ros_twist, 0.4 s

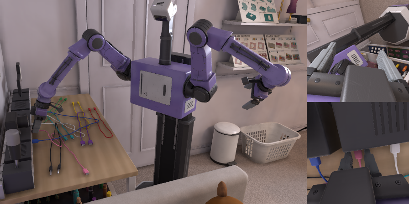R 554 -419 49, 29 -17 -94, -50 -87 0, 29. L 34 438 304, -48 -57 -67, 69 24 -69, 94. Base. Camera 1177 722 675, -77 -53 -36, -59 81 5

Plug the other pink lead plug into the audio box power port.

right_twist: {linear: {x: -0.024, y: 0.057, z: 0.098}, angular: {x: 0.00, y: 0.00, z: 0.12}}
right_gripper: {position: 0.029}
left_twist: {linear: {x: 0.000, y: 0.000, z: 0.000}, angular: {x: 0.00, y: 0.00, z: 0.00}}
left_gripper: {position: 0.094}
cmd_vel: {linear: {x: 0.000, y: 0.000}, angular: {z: 0.000}}
